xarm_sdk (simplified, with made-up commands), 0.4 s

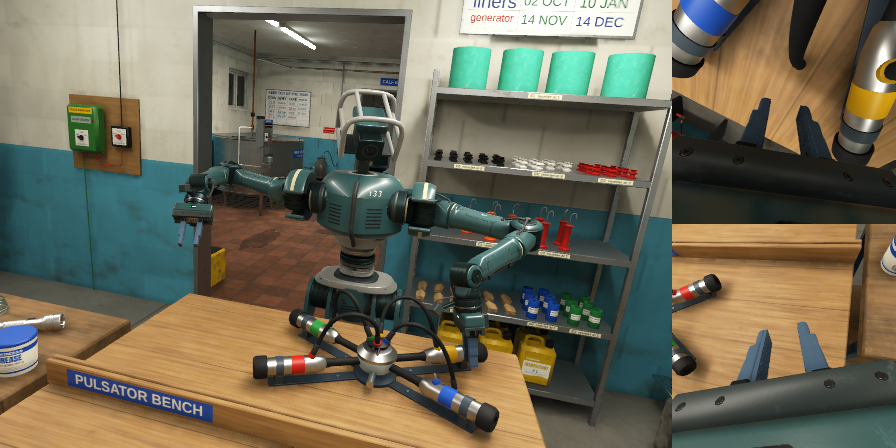R 404 -428 260, 67 23 -71, 33 -94 0, 32. L 452 381 87, 17 19 -97, -96 -19 -21, 32. Base. Camera 1449 230 633, -95 -21 -24, -23 97 8
right.set_servo_cartesian([404.3, -427.6, 260.5, 179.8, -45.1, 19.4])
right.set_gripper_position(245)
left.set_servo_cartesian([451.7, 381.3, 87.3, -167.9, 8.9, -77.2])
left.set_gripper_position(245)
base.move(0.0, 0.0, 0.0)

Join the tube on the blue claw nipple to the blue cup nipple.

right.set_servo_cartesian([404.4, -427.6, 260.4, 179.8, -45.1, 19.4])
left.set_servo_cartesian([453.1, 383.9, 71.7, -167.7, 9.1, -77.1])
